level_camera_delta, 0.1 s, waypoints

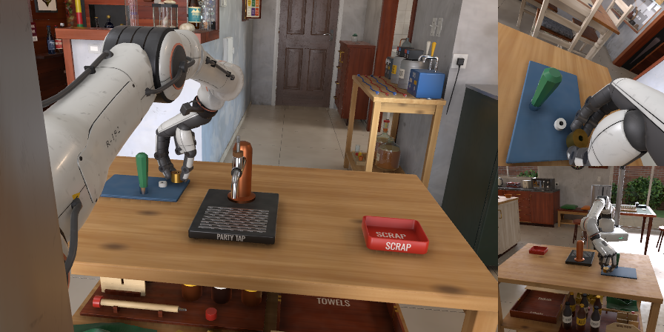R -181 406 1046, 0 100 -2, -83 1 56, 25, tips 21 43 176, 33 88 177, 8 90 178, -15 61 79, -31 59 72. Camera 443, 1 34 94, 100 -3 0

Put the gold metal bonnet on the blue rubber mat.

R500508501501500500486t502528491i497486495m500486494r499501500l501500500
